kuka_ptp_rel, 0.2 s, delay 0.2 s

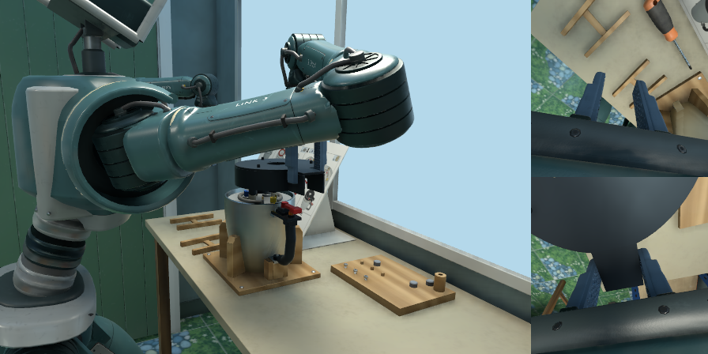R joints 109 50 -83 122 -68 105 -15, 346 -190 1047, -1 -7 -100, 100 -1 0, 43. L joints 135 77 -123 123 -76 94 80, 347 334 987, 0 1 -100, 59 -81 -1, 34. Torso joints 340. Base. Camera -63 -829 1207, 45 87 -21, 89 -46 1

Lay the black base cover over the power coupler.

R: PTP_REL {A1 -0.83, A2 -8.83, A3 -0.68, A4 -4.49, A5 -1.31, A6 -1.66, A7 3.53}
R: GRIP(34.9)
L: PTP_REL {A1 -0.02, A2 0.00, A3 -0.01, A4 0.07, A5 -0.04, A6 -0.04, A7 0.06}
